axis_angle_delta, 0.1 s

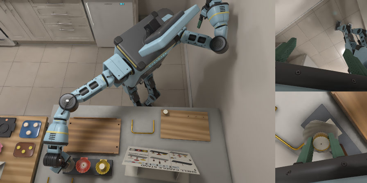R 173 -830 129, 0 -1 -100, -26 97 0, 34. L 130 477 374, -1 0 -100, 0 -100 0, 110. Base. Camera 591 -582 1378, -34 30 -89, 69 73 -2

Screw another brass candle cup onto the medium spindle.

right position: 0.1 0.1 -0.2; rotation: 0.00 0.00 -1.00 27.8; gripper: 2.5
left position: 0.0 -0.1 0.0
